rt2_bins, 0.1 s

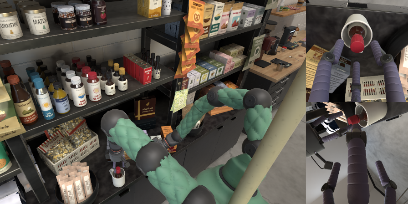R 501 18 214, 29 80 -52, 12 -57 -81, 84. L 570 151 166, 1 0 -100, -53 85 0, 54. Camera -100 497 1203, 60 -53 -60, -63 -78 5

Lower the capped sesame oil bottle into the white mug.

0 128 128 128 128 128 128 46 124 131 143 122 120 128 120
